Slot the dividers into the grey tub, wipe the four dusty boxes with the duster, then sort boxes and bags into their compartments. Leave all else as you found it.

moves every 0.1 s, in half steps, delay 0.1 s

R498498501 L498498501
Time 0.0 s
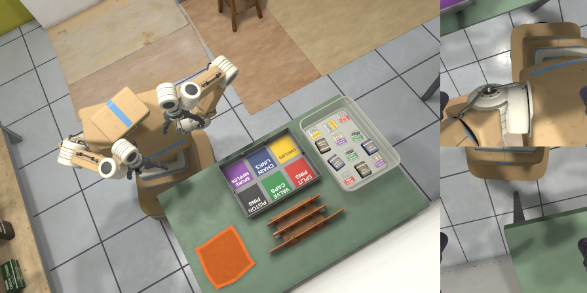C567 R386821353500600500598500521126t500426646i500574647e330779361 L426801391499600500402499479126t500575646i500426647e466772431

R498496501 L498496501
R497490503e502496499 L497490503e498492501
R497484503e502488501 L497482503e498484501
R497476503e501480502 L497476503e498476501
R498470501e501476502 L497470503e498470499
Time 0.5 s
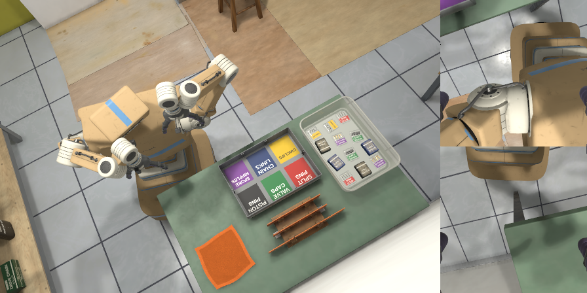C567 R386819354500600500598500521126t500426646i500574647e330777361 L426798391499600500402499479126t500575646i500426647e466770432

R498464501e501470502 L497464503498500499500e500464500
R498458501498500499500e501464502 L497458503e500458500
R497452503e501460502 L496450505e499456502
R497446503e502460501 L495442511498500499500e498456506
R496448501e501462498 L494442515496500499500e497456510
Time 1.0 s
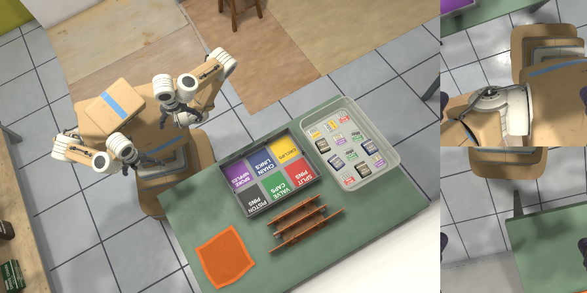C567 R386808354500600500598500521126t500426646i500574647e330768362 L426788392499600499402499479126t500575646i500426647e466761432

R498450501e502462501 L494446515496500499500e498456514
R498450501e502460501 L494446515496500499500e496454515
R498454501e502460501 L494448513496500499500e496456513
R498454501e501460502 L494450513496500499500e497456512
R497452503e501460504 L495450511496500499500e497456512
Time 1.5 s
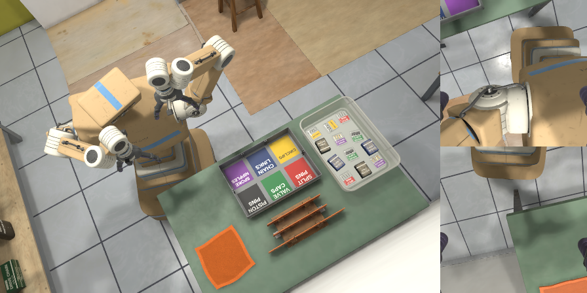C567 R386796354500600500598500521126t500426646i500574647e330758363 L425775395500600496402499479126t500575646i500426647e465750436

R496456505e501460504 L495454511496500499500e499458512
R496452507498500499500e500458506 L495452511e497458512
R496450507496500499500e500456506 L495452511498500499500e499458510
R495448509e500456508 L495450511496500499500e497456512
R496450507e500454508 L495452511e499456510
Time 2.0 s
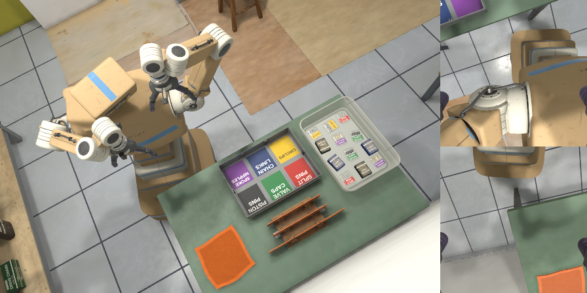C567 R386784355500600498598500521126t500426646i500574647e330746364 L424763397501600493402499479126t500575646i500426647e464739439

R496450507498500499500e500454508 L495452511498500499500e500456508
R496448507496500499500e500454508 L495450509498500499500e498456508
R495448509e500456508 L495450509496500499500e497458510
R495450509496500499500e500456508 L495452509e498458508
R496450507e500456506 L495454509e500458508
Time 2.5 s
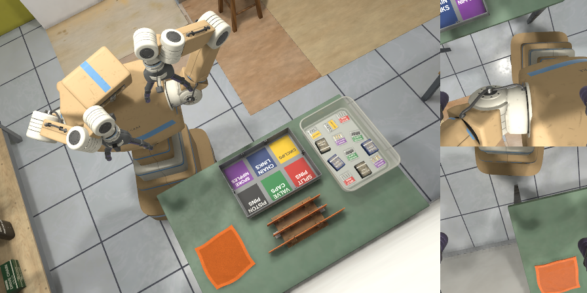C567 R386771356501600496598500521126t500426646i500574647e329734367 L424751399501600490402499479126t500575646i500426647e464727441

R496452507e500456506 L495454509498500499500e500458506
R496452507498500499500e499456504 L496454507e500458506
R494454507e499456504 L496454507498500499500e498458508
R496450505e498456506 L496450507498500499500e498456508
R496450505499500498500e500456506 L495450509e498456506
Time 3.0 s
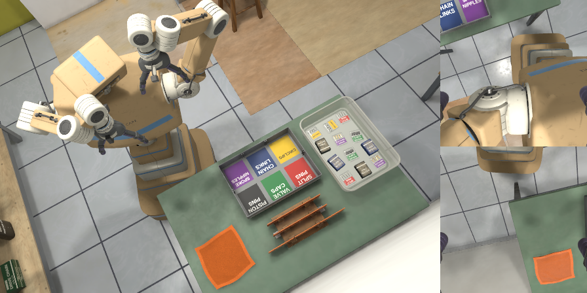C567 R385759358501600494598500521126t500426646i500574647e329723369 L424739401501599489402499479126t500575646i500426647e463716443

R496450507e501456504 L496454507498500499500e498456506
R494452507498500499500e501456504 L496454507e498456506
R496452505e501456504 L496454507498500499500e499456504
R496452505498500499500e501456504 L496452507e499456504
R496452505e501456504 L496452507498500499500e499456504
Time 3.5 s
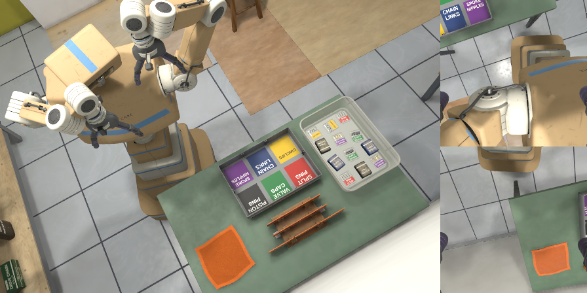C567 R385747359502600493598500521126t500426646i500574647e328711370 L423728402502599488402499479126t500575646i500426647e463705445

R495452505498500499500e501456504 L495452505e499456504
R495450505e501456504 L495452505498500499500e499456504
R496454505e501458502 L496454505e499458504
R497452503e501458502 L496452505e499458504
R497452503498500499500e501458502 L496452505e499456502
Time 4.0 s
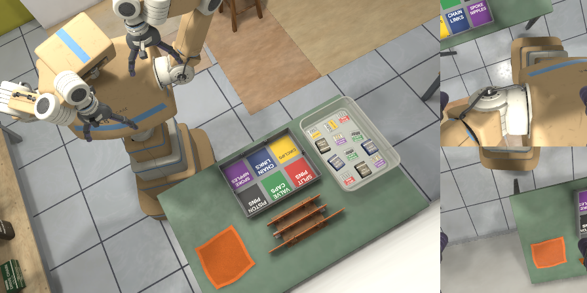C567 R385735359502600492598500521126t500426646i500574647e328699371 L423716403502599487402499479126t500575646i500426647e463694446

R497454503e501458502 L496454505498500499500e499458502
R496454505e501458502 L496454505e501458502
R496454505e501456502 L496456505e499456502
R495454505e500456500 L495456505e499456502
R495456503e501456502 L495456503e499456504
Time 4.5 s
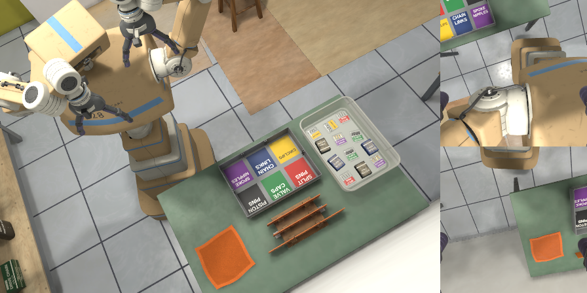C567 R385724360502600491598500521126t500426646i500574647e328688372 L423705404502599486402499479126t500575646i500426647e463683447

R495460503e501458502 L495460503e499458504
R497468503498500499500e501460502 L497466503e501462504
R497474503e502470501 L497474503e501470504
R497482503e502484501 L497482503e499482502
R496488501e501494498 L497488503e501492498
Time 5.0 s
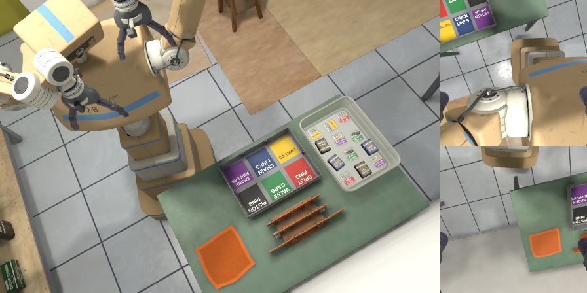C567 R385715360502600491598500521126t500426646i500574647e328677373 L423697404502599486402499479126t500575646i500426647e462673448

R496494501 Le501498498
hold
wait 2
R497492503 L495492503
R497478503e500484500 L495478503e501482498
R495462503e500466500 L498464501e500464500
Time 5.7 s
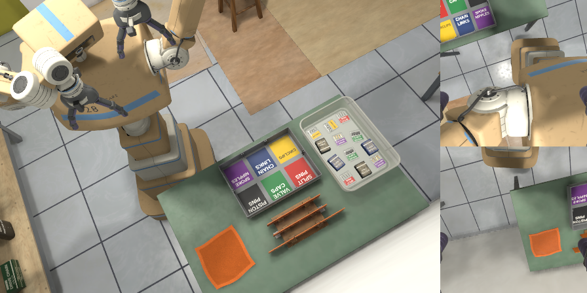C567 R385714360502600491598500521126t500426646i500574647e328676373 L423696404502599486402499479126t500575646i500426647e462672448

R496452501e501454498 L498454501e500454500
R496458501e502458499 L495456503e500456500
R497470503e502470499 L495468503e500468500
Re502486499 L497484503e500486500
R497496503 Le501498498
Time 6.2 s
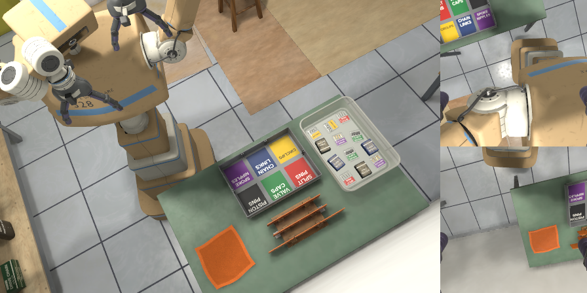C567 R385705360502600491598500521126t500426646i500574647e328666373 L423687404502599486402499479126t500575646i500426647e462662448

hold
hold
hold
B500503498
B501511493
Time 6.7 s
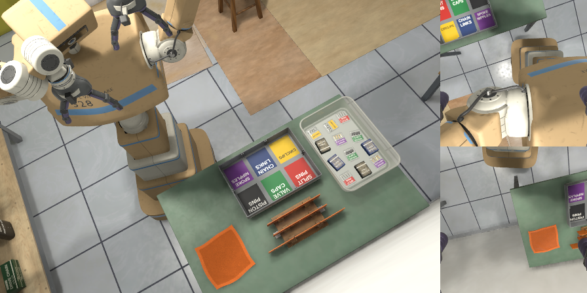C567 R385705360502600491598500521126t500426646i500574647e328666373 L423686404502599486402499479126t500575646i500426647e462662448

B501521487
B502531481
B503540476
B504548471
B504554467
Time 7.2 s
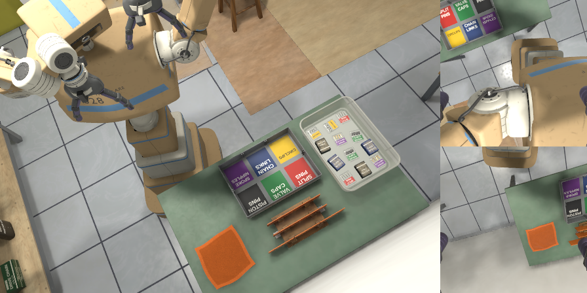C567 R395705361502600491599500515126t500426646i500574647e338666376 L436686402501599486401499485126t500575646i500426647e476662445

B505559464
B505562462
B505563461
R499498502 B505561463
B505560464
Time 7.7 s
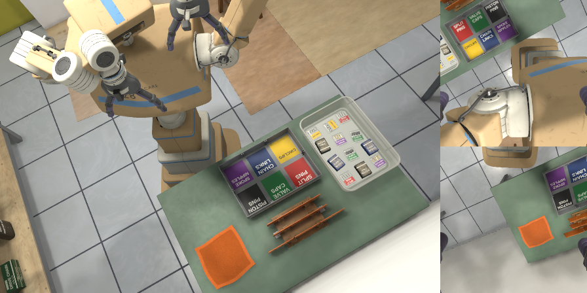C567 R419705360500600490600500502126t500426646i500574647e362666383 L464686396499599486400499498126t500575646i500426647e508662433

B505554467
B504548470
B503542474
B502533480
B502524486
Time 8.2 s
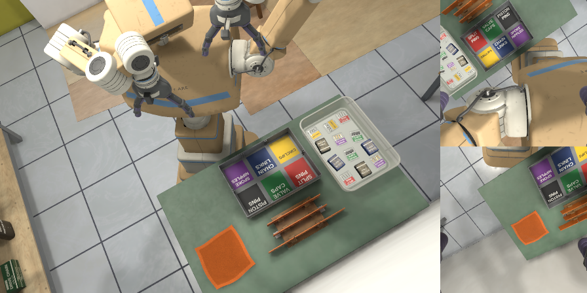C567 R437705356499600491600500491126t500426646i500574647e384666386 L486686387498599486400499509126t500575646i500426647e534662419

L497496503498500499500 B501512493
hold
hold
hold
L503498503
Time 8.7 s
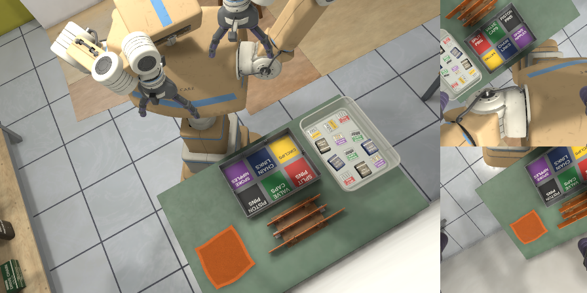C567 R439705356499600490599500489126t500426646i500574647e389666386 L489686385498599485401499511126t500575646i500426647e540661415

hold
hold
hold
hold
hold
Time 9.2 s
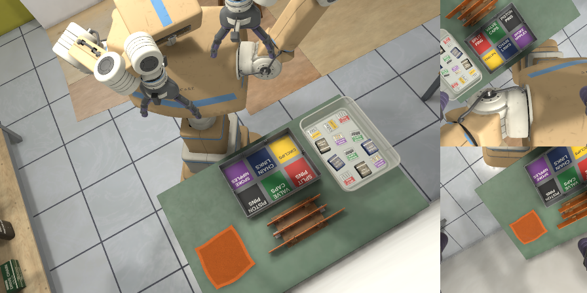C567 R440705356499600491599500489126t500426646i500574647e390666386 L490686385497599485401499511126t500575646i500426647e541662415

L499498504499498502500
L503498503502494507500
L503496503504488514500e515510506
L503494503507482521500
R497498503 L504494501511476528500e526520518
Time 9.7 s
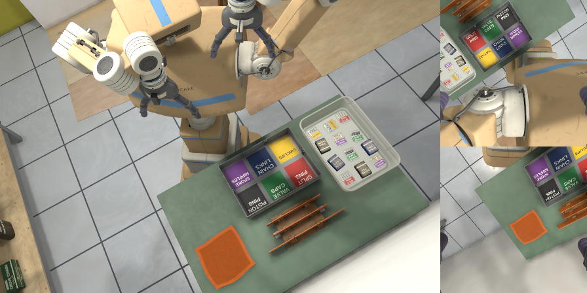C567 R440705356499600491599500489126t500426646i500574647e390666386 L490686385492599487400492505126t500575646i500426647e543663416

L505492497513472535500
L508488494515466542500e540534522
L512486487517462549500e545542523
L515482477520460555500e550550522
L519478468522458562500e553558517
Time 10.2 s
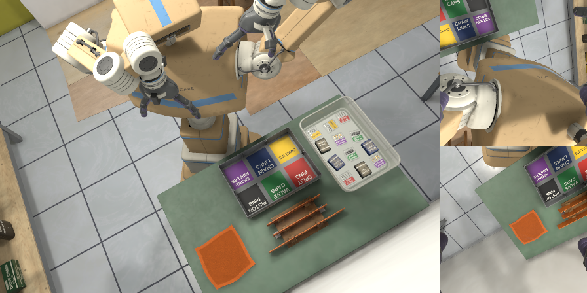C567 R440705356499600491599500489126t500426646i500574647e390666386 L492684383460591494412460474126t500575646i500426647e552670420

L527478456526456568500e556568514
L535482443530456569500e556574510
L542488427536454572500
L546498413538454571500
L547514401543456566500e545586482
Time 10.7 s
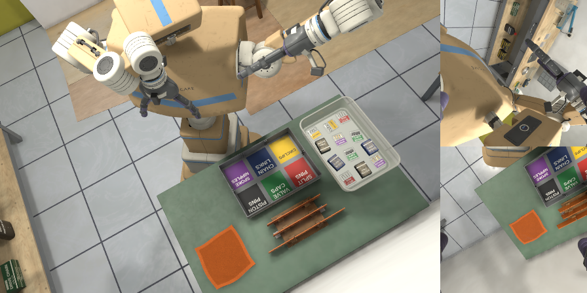C567 R440705356499600490599500489126t500426646i500574647e390666386 L500679367416553491466435432126t500575646i500426647e566688422

L542536389549460562500e542590468
L531562382555464555500e535586456
L514588379560466544500e527580447
L492612383563470533500e518570438
L468636393565476519500e510560428
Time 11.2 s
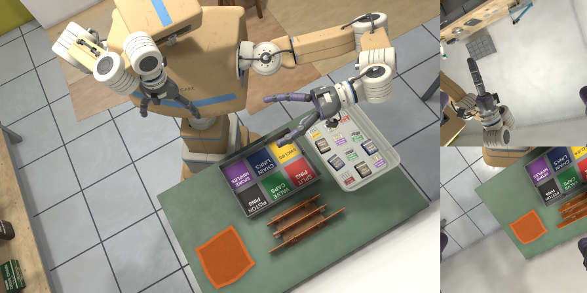C567 R440705355499600490599500489126t500426646i500574647e390666386 L507694337404517477518473405126t500575646i500426647e576710412

L447654414565482504500e505550423
L431668437563486489500
L426676462559490475500e488530420
L429682486554494463500e482520418
L441676508545498452500e477504421
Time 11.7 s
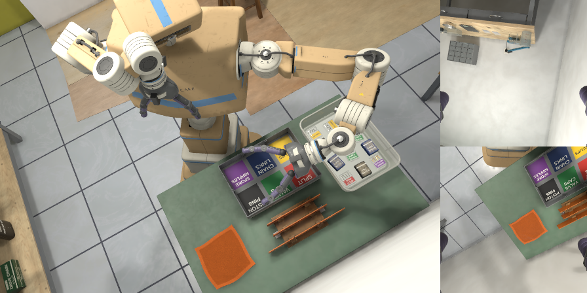C567 R440705355499600491599500489126t500426646i500574647e390666386 L493736319409534478531524408126t500575646i500426647e576723392

L461670526539500443500e472494421
L488658536533502437500e467482426
L513640541525504434500e467478432
L538616542517506434500e468472443
L556596539510508434500e469466449
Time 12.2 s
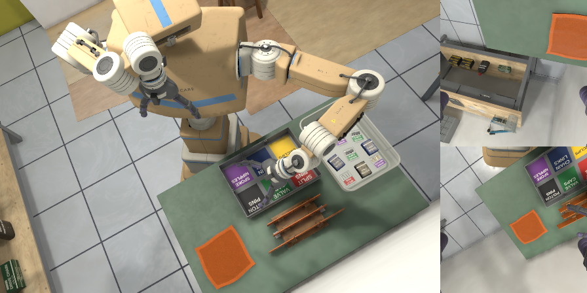C567 R440705355499600491599500489126t500426646i500574647e390666386 L490778326439579495545530416126t500575646i500426647e569721373

L566572531507508440500e467466455
L572552525503508445500e467470462
L574536519502508449500e470472467
L565522512500508456500e476474474
L554512509499506466500e480476482
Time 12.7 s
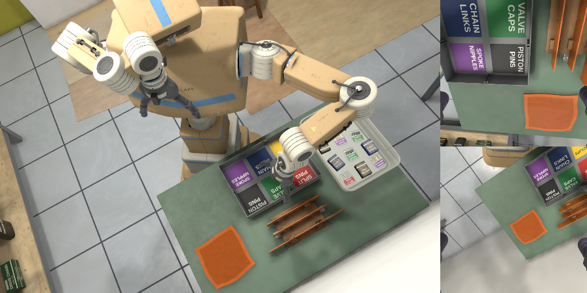C567 R440705356499600491599500489126t500426646i500574647e390666386 L509795332483599501549509413126t500575646i500426647e562713364

L541504508499504473500
L527500506499502483500
L512498503498502491500
hold
L498496501501500498500
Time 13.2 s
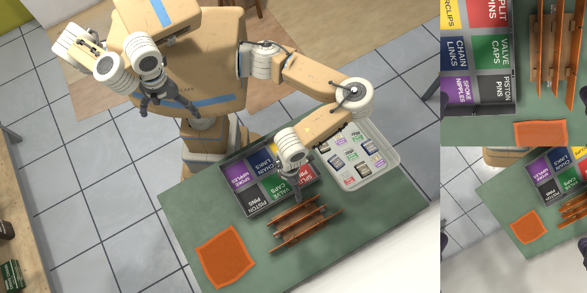C567 R440705356499600491599500489126t500426646i500574647e390666386 L518796333500600500546500411126t500575646i500426647e559710361

hold
hold
L502506494t500488500i500512500e499498498
L508516486e495502495
L513524477t500489500i500511500e496508493
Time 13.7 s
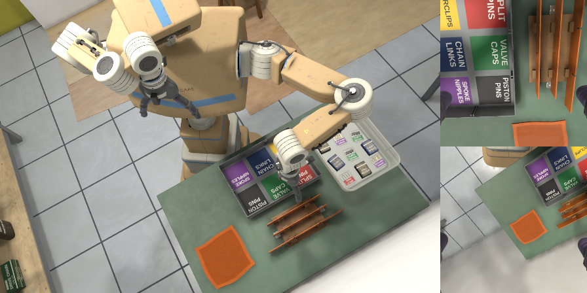C567 R440705356499600491599500489126t500426646i500574647e390666386 L519798331500600500547500412118t500568647i500433647e559710360

L516528471t500493499i500510499
L521534462t500494500i500511500
L525542457t500495500i500511500
L528548452t500494500i500512500
L529550450t500493500i500512500
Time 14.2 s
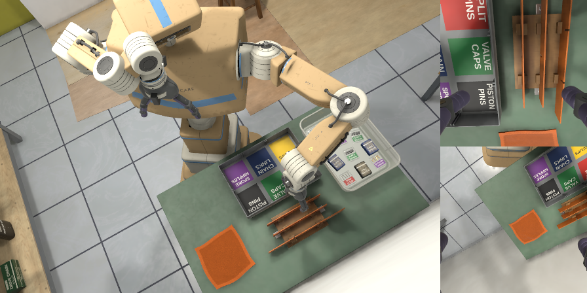C567 R440705356499600490599500489126t500426646i500574647e390666386 L524807321500600501547501412090t500556646i500449647e557713357

L529550450t500492500i500512500
L529552450t500492500i500512500
L529550448t500492500i500512500
L527550449t500492500i500512500
L523552457t500492500i500512500
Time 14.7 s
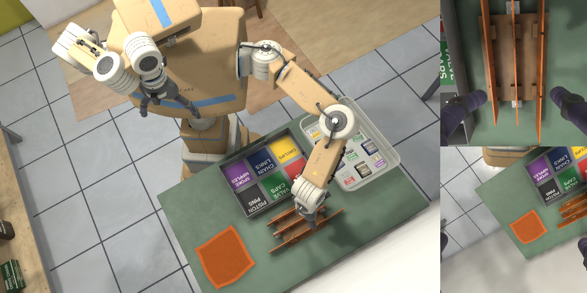C567 R440705356499600490599500489126t500426646i500574647e390666386 L532821307500600501547501412060t500544646i500467647e550721350

L518552466t500489500i500512500e467552478
L515552475t500488500i500507500
L512550480t500488500i500506500
L506546487t500488500i500504500
L502542494t500497499i500503499
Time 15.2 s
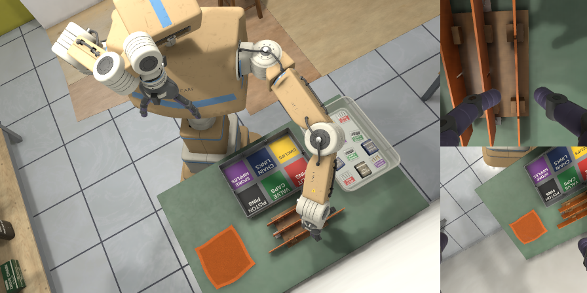C567 R440705356499600490599500489126t500426646i500574647e390666386 L536835299500600501547501412030t500527646i500481647e542732345

L500536500t500492497i500515495
L499532502t500495500i500501500
L499528502t500497501
L499524504t500498501
L497512503
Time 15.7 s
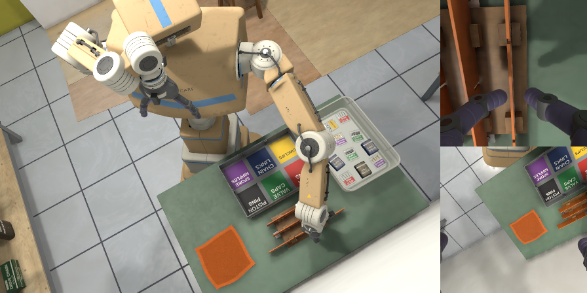C567 R440705356499600490599500489126t500426646i500574647e390666386 L537845298500600501547501412018t500519646i500485646e536740343

Lt500499500
hold
hold
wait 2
L498492506
L496492507
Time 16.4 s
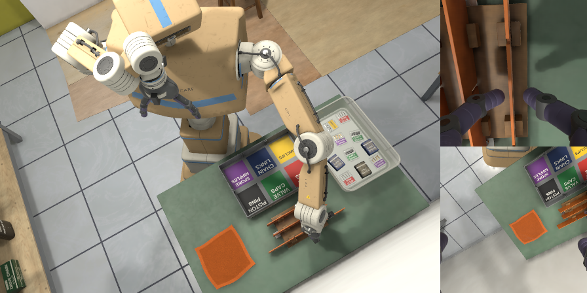C567 R440705356499600491599500489126t500426646i500574647e390666386 L537847298500600500547500412018t500518646i500483647e535742343

hold
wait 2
Lt500495500i500505500
L498498506
Lt500495500i500505500
Lt500495500i500505500
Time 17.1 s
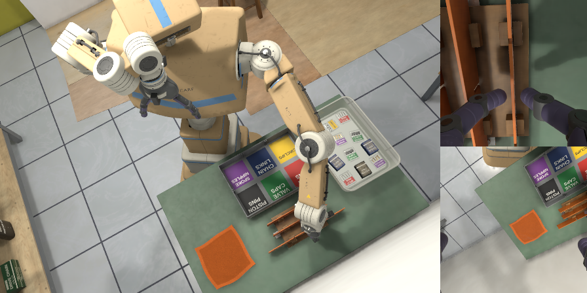C567 R440705355499600491599500489126t500426646i500574647e390666386 L536846299500600500547500412011t500514646i500486647e536742343

Lt500495500i500505500
Lt500495500i500505500
Lt500495500i500505500
Lt500495498i500509496
Lt500484491i500526485
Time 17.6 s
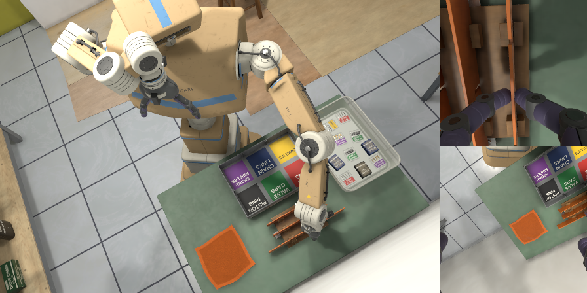C567 R440705356499600491599500489126t500426646i500574647e390666386 L536846299500600500547500412000t500508646i500491647e536742344

L497492503t500474482i500538471
L497472503t500472481i500540468
L497448503i500541469
L496420507
L491410516
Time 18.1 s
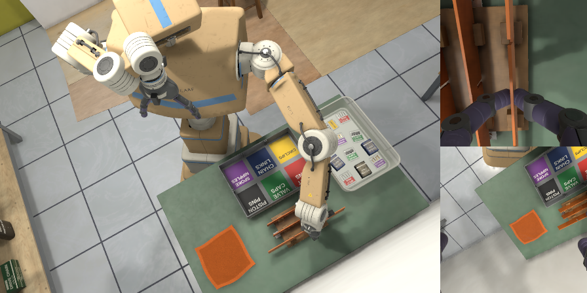C567 R440705355499600491599500489126t500426646i500574647e390666386 L536842299500600500547500412000t500506645i500493646e539738344

L473430551
L454464589502500501500
L439484612
L436494617504500501500e536492533
L435498619
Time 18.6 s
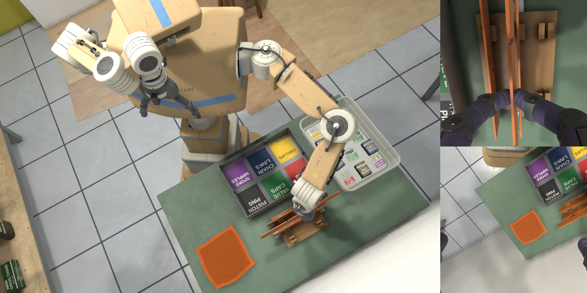C567 R440705356499600491599500489126t500426646i500574647e390666386 L529828314500600500547500412000t500506645i500493646e553728352

L433498618503500503500
L436500617503500503500
L436500617
L438500615504498501500
L443502606e476516474
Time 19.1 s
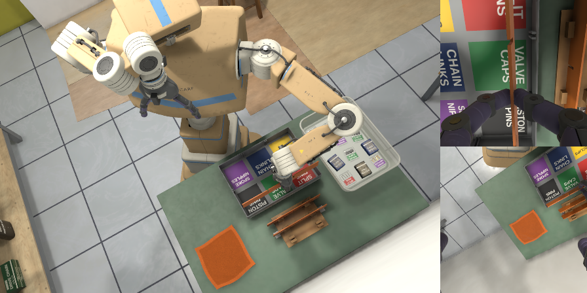C567 R440705356499600491599500489126t500426646i500574647e390665386 L513828343499600501547501412000t500506645i500493646e557730356

L458516575504500501500
L478528540
L492522514
hold
hold
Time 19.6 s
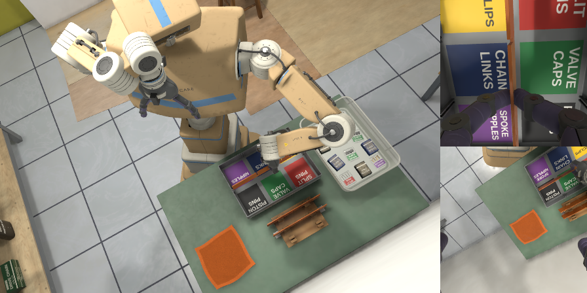C567 R440705355499600491599500489126t500426646i500574647e390666386 L505833359499600503547503412000t500506645i500493646e551735352

L497496503
L495496503499500502500
L496498501503500505500
L496500501504500509500
L496502501504500507500
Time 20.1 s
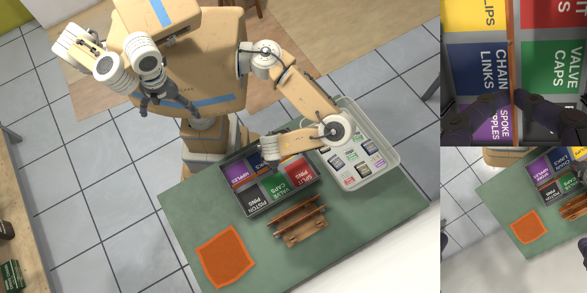C567 R440705356499600490599500489126t500426646i500574647e390666386 L505833360497600504547505412000t500506645i500493646e552735353

L498504501
L498506501
L497506503
L499506504
L501506502
